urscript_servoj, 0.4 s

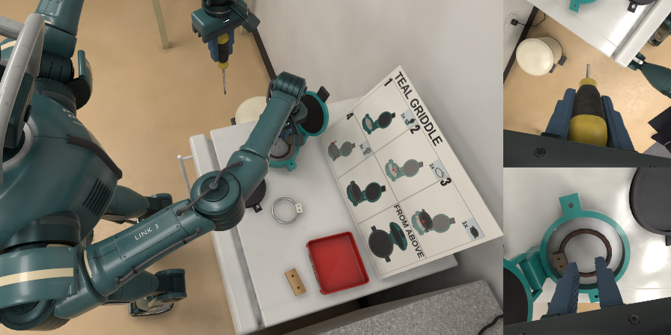R joints 93 -14 -101 40 -80 85 -54, 543 91 927, 0 0 -100, -96 -29 0, 20. L joints 138 48 -121 103 -59 91 160, 425 243 1112, 0 -1 -100, -91 -40 0, 29. Torso joints 374. Base. Camera 328 -354 1743, 14 41 -90, 97 -23 4
servoj([1.6151, -0.2414, -1.7549, 0.6932, -1.3915, 1.4776, -0.9438]) # right
rq_move(208) # right
servoj([2.4061, 0.8418, -2.1112, 1.7912, -1.0289, 1.5806, 2.7911]) # left
rq_move(188) # left
set_torso([0.374])
set_base([0.000, 0.000, 0.0000])

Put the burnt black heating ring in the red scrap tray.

servoj([1.5744, -0.2442, -1.7724, 0.6844, -1.4089, 1.4440, -0.9570]) # right
rq_move(254) # left
